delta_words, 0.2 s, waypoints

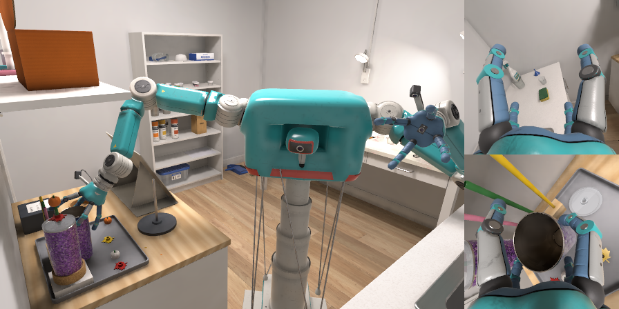R -496 523 841, -61 71 -34, 62 70 35, 126, tips 0 -73 123, 43 0 124, 0 72 123, -43 0 124. L 375 185 613, -71 7 -70, -67 -34 66, 126, tips 0 73 123, 73 0 123, 0 -73 123, -73 0 123. Base. Camera 674, 0 34 94, 100 -1 0

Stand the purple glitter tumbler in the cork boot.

R left 1 up 10 away 2 cw 1t500500500i490500497m500500500r510500497 L right 0 B500500500
